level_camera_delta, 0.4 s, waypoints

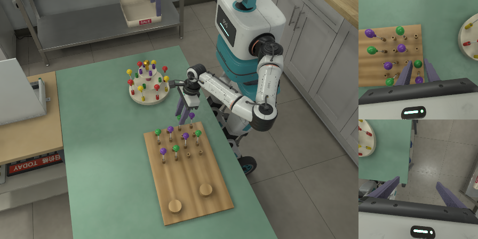R -131 916 1494, 0 100 0, -29 0 96, 128. L 2 1052 831, -25 96 -9, -32 0 95, 40. Base. Camera 1148, 0 79 62, 100 0 0

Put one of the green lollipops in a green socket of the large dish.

R500500500 L500500500500500500479
